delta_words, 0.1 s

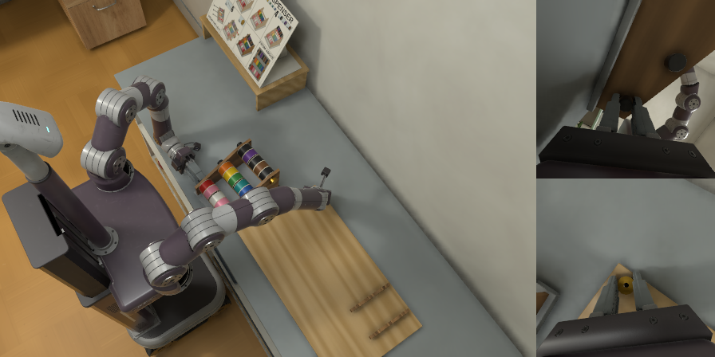R 212 1521 678, 12 87 49, 98 -2 -20, 27. L -204 1490 711, 64 7 -76, 25 -96 12, 23. Base. Camera 1548, 2 90 43, 100 -2 0

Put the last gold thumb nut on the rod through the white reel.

R up 2 near 1 tipaway 0 close 27 L down 1 tipaway 1 close 23 B500500500
